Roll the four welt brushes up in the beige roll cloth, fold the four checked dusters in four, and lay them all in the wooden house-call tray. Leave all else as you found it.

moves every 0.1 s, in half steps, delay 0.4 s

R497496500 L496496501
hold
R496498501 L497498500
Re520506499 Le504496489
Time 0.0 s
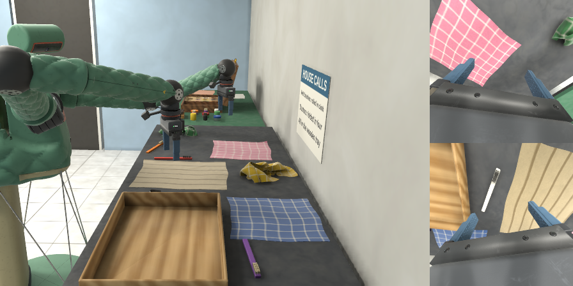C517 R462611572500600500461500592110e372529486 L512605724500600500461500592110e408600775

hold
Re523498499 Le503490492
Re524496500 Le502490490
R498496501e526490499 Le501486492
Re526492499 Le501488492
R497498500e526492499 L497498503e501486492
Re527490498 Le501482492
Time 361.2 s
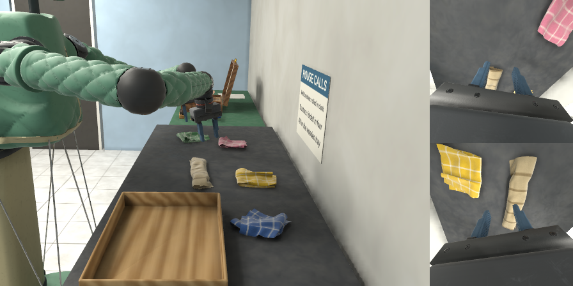C517 R496606603514599505411515457049e448538479 L476606677514599491599487510048e405579785

R536514392495488504500 L522498409497494505500
R534516393497488503500e466506464 L521500408497494505500
R534516393497488503503e468502467 L519500409497494505500e566504424
R534518393498488504500e471504470 L521500408498494504500e572482430
R533520397497488505500e475512477 L520502411498494504500e567490428
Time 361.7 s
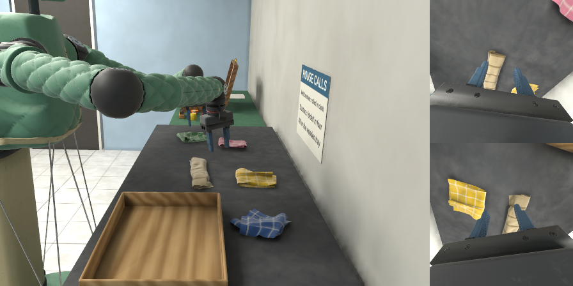C517 R506609577509600503414509450054e437538464 L482607657508599491599493512054e423587767

R534516402497488503496e477512480 L522498412498494504500
R531518407497488503500e487508488 L519500418495494504505
R529518411497490503500 L515500420495494504500
R527516421497490503500 L514502427497494503500
R525512425498490501500 L515494432497494503497
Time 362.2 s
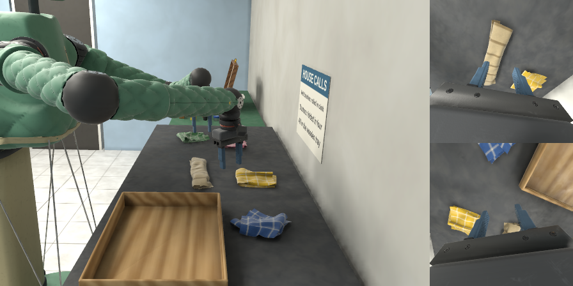C517 R516614549505600502420505440057e427539455 L488608632504599490598498518051e439586748

R520514435498490501500 L511500440497494503500
R515512444498492501500e504506505 L509500450498496501500e519502446
R515510453498494501505 L509500458498496501500e515500453
R510506465498496501500 L507498468e513500463
R507504478498496501500 L502500477497498500500
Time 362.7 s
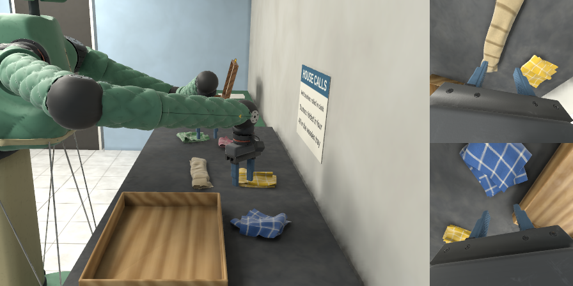C517 R523620527502600501426502432053e422540450 L493608612501599487597502523056e448590731

R503498492500498500497 L501498492499498498500
hold
L497496503500500500504
hold
hold
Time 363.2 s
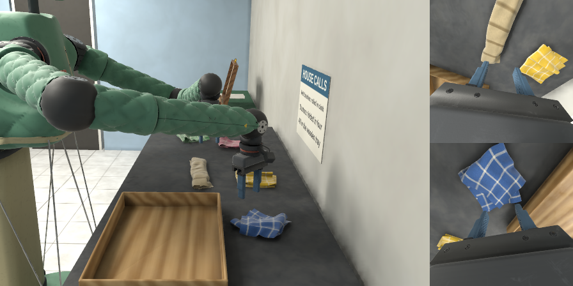C517 R527623517500600500430500429058e421540450 L495609603500599486597503526054e451590723

L498498501
L498498501500500500497
hold
hold
hold
